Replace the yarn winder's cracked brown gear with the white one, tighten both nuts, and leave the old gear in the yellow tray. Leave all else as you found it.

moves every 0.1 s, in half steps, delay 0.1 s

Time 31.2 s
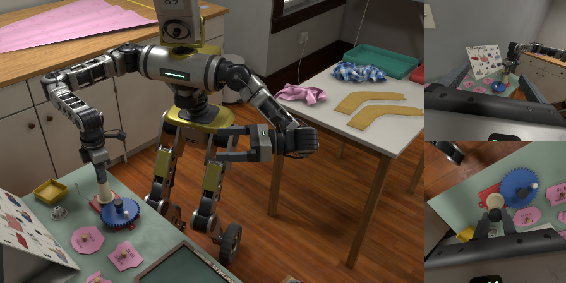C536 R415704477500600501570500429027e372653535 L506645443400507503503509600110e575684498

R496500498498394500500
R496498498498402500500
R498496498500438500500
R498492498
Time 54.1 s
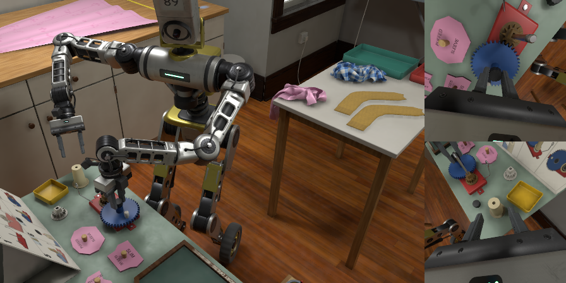C536 R381709512523574436406500466054e356650616 L429719463500600500534500594027e496681483

L500498500500474500500
hold
hold
L500498500500508500515
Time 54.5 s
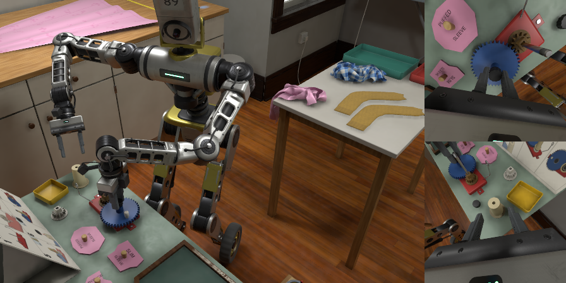C536 R381709512523574437406500466054e356650616 L429719463500600500523500597027e496681484

L500498500500520500509
L500500500500554500500
L500502500500590500500
L500502500500608500500
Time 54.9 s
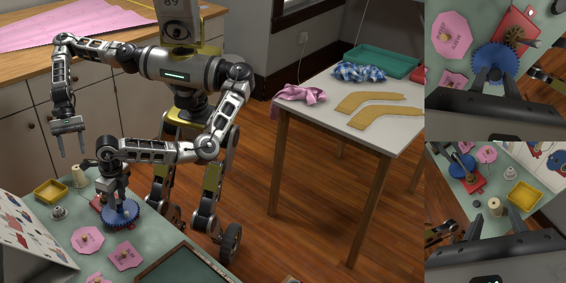C536 R381709512523574437406500466054e356650616 L429719463500600500558500581036e496680483

L500500500500610500500
L500500500500610500500e506480488
L500500500500612500500
L500500500500612500500
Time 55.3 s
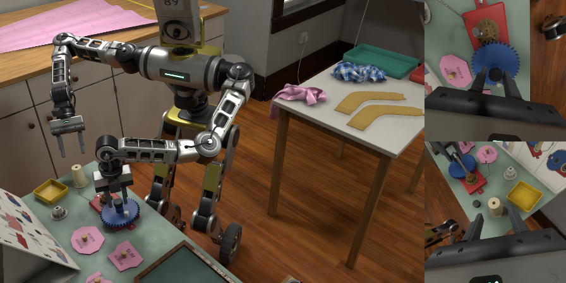C536 R381709512523574437406500466054e356650616 L429719463500600500599500513036e498676480

L500500500500610500500
L500500500500610500500
L500500500500612500500
L500500500500612500500e504482492
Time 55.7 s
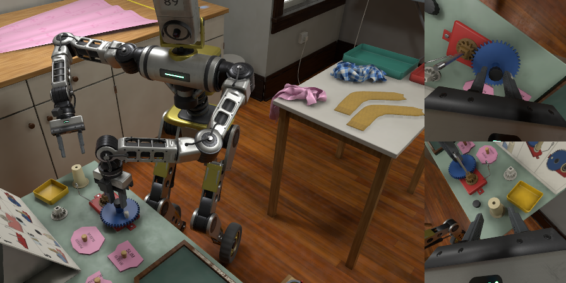C536 R381709512523574437406500466054e356650616 L429719463500600500577500436036e498674479

L500500500500610500500
L502498500498610500500
L500500500498610500500
L500500500500612500500
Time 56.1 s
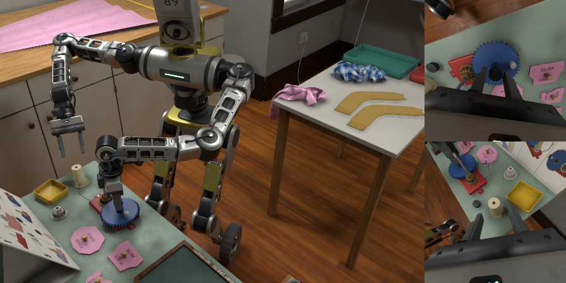C536 R381709512523574436406500466054e356650616 L429719463500600500507500400036e499671478

L500500500500612498500
L500500500500610500500
L500500500500610500500e502486496
L500500500500612500500
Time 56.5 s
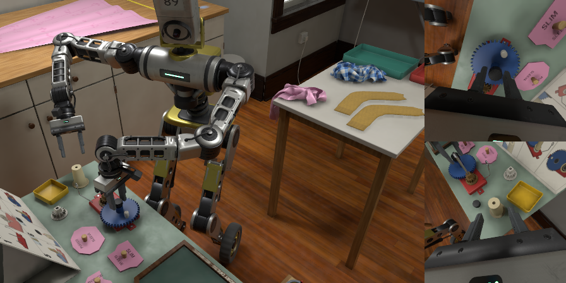C536 R381709512523574436406500466054e356650616 L429719463500600500432500427036e499669477

L500500500500612500500
L500500500500610500500
L500498500500610500500
L500500500500610500500e502484496
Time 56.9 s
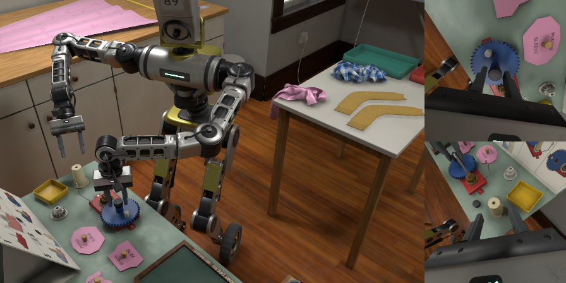C536 R381709512523574437406500466054e356650616 L429719463500600500400500500036e499667477

L500500500500612500500
L500500500500612500500
L500500500500606502500
L500500500500576502500
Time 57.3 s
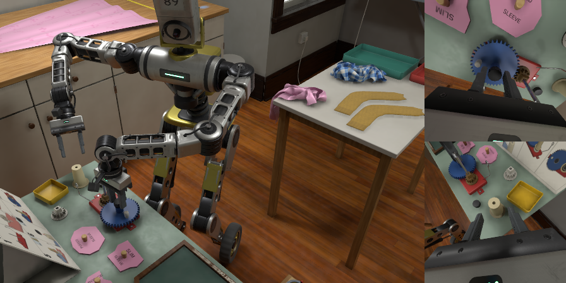C536 R381709512523574437406500466054e356650616 L429719463500600500431500572036e500665476

L500500500500542500464
L500500500500512500500
L500500502500488500500
L500500502500446500500
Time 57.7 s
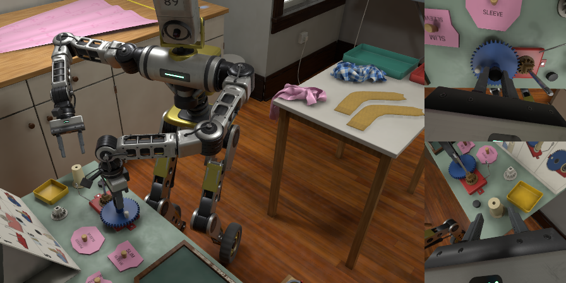C536 R381709512523574437406500466054e356650616 L429719463500600500442500581027e500664476

L500500502500408500500
L498500502500390500500e498504502
L498500502500388500500
L498500502500386500500
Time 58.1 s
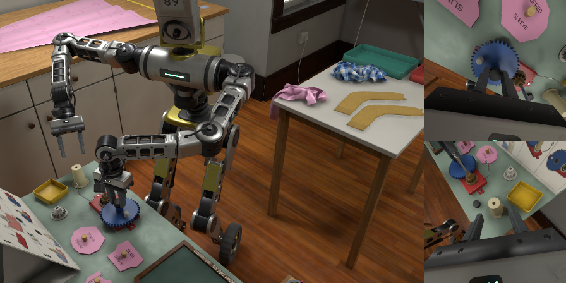C536 R381709512523574436406500466054e356650616 L429719463500600500402500522027e500666476

L498500502502386500500
L498500502502386500500e498504502
L498500502500386500500
L498500502500386500500
